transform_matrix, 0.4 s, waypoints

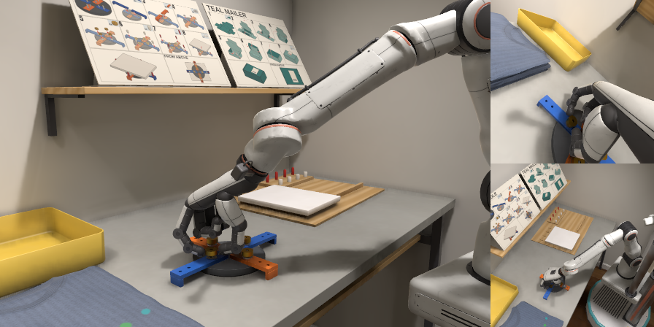R 413 524 27, 0 0 -100, 90 43 0, 6, tips 9 46 153, 40 85 156, 9 63 98, -14 59 88, -30 57 79. Base. Camera -263 913 358, 81 -56 -18, -57 -82 0
matrix: -0.431 0.902 -0.004 0.413 0.902 0.431 0.003 0.524 0.005 -0.003 -1.000 0.027; gripper: 0.006; thumb: 0.009 0.046 0.153; index: 0.040 0.085 0.156; middle: 0.009 0.063 0.098; ring: -0.014 0.059 0.088; little: -0.030 0.057 0.079
base: 0.000 0.000 0.000

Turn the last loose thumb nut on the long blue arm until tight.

matrix: -0.431 0.902 -0.004 0.413 0.902 0.431 0.003 0.524 0.004 -0.003 -1.000 0.027; gripper: 0.000; thumb: 0.016 0.054 0.152; index: 0.035 0.076 0.154; ring: -0.014 0.059 0.087
